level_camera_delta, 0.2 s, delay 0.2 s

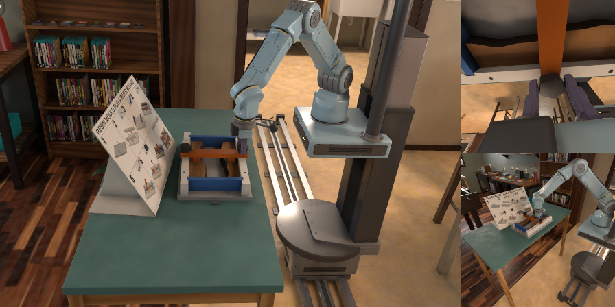R 72 665 1196, 0 100 0, -20 0 98, 38. Base. Camera 1555, 2 49 87, 100 -5 0

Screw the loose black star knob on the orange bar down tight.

R499500499500510500487 B500500500
